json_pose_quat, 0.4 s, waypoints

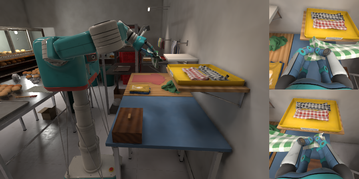R 507 -144 462, 81 0 -59, -42 -71 -56, 4, tips 0 -9 124, 8 0 127, 0 9 126, -7 0 128. L 508 38 459, 79 -14 -59, 34 -70 63, 4, tips 0 8 124, 9 0 123, 0 -9 124, -7 0 126. Base. Camera 393 -924 567, 1 93 -38, 100 -1 -2
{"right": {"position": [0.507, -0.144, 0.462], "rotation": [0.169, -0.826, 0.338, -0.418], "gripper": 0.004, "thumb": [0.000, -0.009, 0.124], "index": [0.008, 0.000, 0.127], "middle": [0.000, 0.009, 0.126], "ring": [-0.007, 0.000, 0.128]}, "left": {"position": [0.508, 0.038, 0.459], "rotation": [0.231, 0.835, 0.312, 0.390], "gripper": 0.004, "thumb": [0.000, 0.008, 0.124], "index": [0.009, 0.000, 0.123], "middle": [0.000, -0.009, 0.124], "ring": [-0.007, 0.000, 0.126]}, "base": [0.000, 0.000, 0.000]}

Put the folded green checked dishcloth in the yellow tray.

{"right": {"position": [0.511, -0.145, 0.459], "rotation": [0.169, -0.826, 0.339, -0.417], "gripper": 0.000, "thumb": [0.000, 0.009, 0.114], "index": [-0.022, 0.000, 0.108], "middle": [0.000, -0.017, 0.107], "ring": [0.023, 0.000, 0.108]}, "left": {"position": [0.512, 0.038, 0.457], "rotation": [0.230, 0.836, 0.312, 0.389], "gripper": 0.000, "thumb": [0.000, -0.024, 0.097], "index": [-0.031, 0.000, 0.084], "middle": [0.000, 0.033, 0.081], "ring": [0.039, 0.000, 0.078]}, "base": [0.057, 0.004, -0.161]}
